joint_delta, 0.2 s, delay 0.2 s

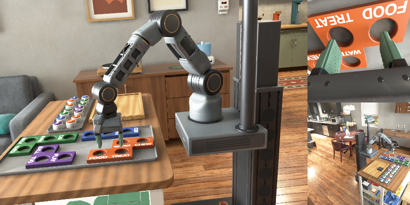R joints -27 31 104 0 46 120, 466 209 857, 0 0 -100, 100 -4 0, 66. Torso joints 440. Base. Camera 367 1187 1291, -7 -95 -29, -99 9 -7

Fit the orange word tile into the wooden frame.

R503539499497457500500 B500500500
